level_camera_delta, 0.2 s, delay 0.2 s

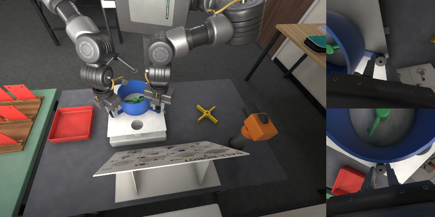R -190 537 359, 0 100 0, 80 0 -60, 27. L 6 538 388, 0 100 0, 96 0 -30, 26. Base. Camera 667, 4 81 58, 100 -5 0

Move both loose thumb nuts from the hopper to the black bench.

R500499500500574500513 L500499499500572499514
